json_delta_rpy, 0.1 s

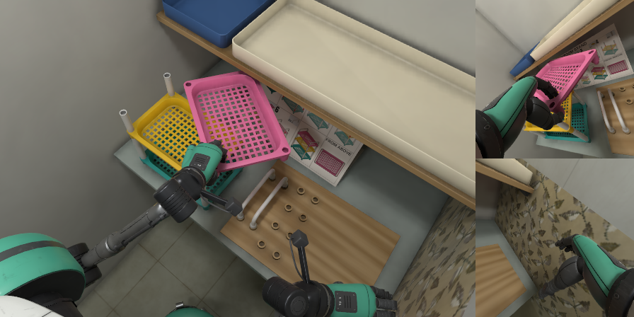R 421 -167 323, 30 -19 -94, 56 -76 33, 96, tips 15 -12 123, 21 106 124, 4 106 125, -13 107 122, -28 104 102. L 427 241 352, 27 14 -95, -85 -42 -30, 33, tips 15 -24 124, 24 -69 126, 7 -75 125, -10 -42 56, -22 -41 51. Camera 170 -72 1094, 36 34 -87, 68 -73 0

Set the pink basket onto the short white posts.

{"left": {"position": {"x": -1.5, "y": 8.6, "z": 1.6}, "rotation": {"roll": 0.1, "pitch": -0.2, "yaw": 4.1}, "grip": 0.19}}
